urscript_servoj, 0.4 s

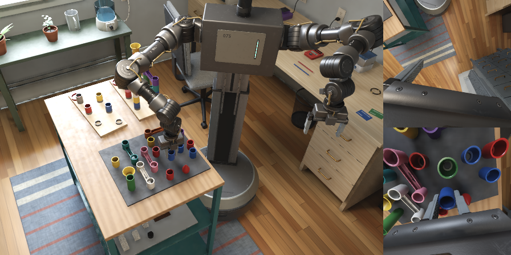R joints 82 37 -110 104 -67 -12 127, 455 -268 95, 1 0 -100, -48 88 0, 35. L joints 130 32 -129 91 -74 32 142, 539 329 420, 1 0 -100, 0 100 0, 110. Torso joints 859. Base. Camera 1524 -93 1368, -70 -6 -71, -11 99 3
servoj([1.4255, 0.6438, -1.9247, 1.8111, -1.1708, -0.2091, 2.2196]) # right
rq_move(174) # right
servoj([2.2625, 0.5638, -2.2501, 1.5942, -1.2994, 0.5643, 2.4746]) # left
rq_move(0) # left
set_torso([0.859])
set_base([0.000, 0.000, 0.0000])

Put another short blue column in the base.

servoj([1.5403, 0.8292, -1.9299, 1.9898, -1.2298, -0.1571, 2.2109]) # right
rq_move(255) # right
servoj([2.2630, 0.5647, -2.2476, 1.6002, -1.2989, 0.5616, 2.4806]) # left
set_base([0.000, 0.000, -0.0003])
